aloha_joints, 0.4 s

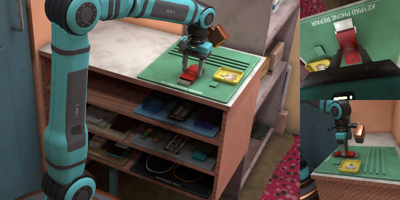R joints 19 0 111 3 70 -20, 608 -178 855, 1 5 -100, 1 100 5, 49. Camera -918 -761 1738, 76 37 -53, 46 -89 4
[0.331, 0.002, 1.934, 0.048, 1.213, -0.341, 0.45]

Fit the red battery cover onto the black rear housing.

[0.313, 0.003, 1.944, 0.005, 1.195, -0.308, 0.36]
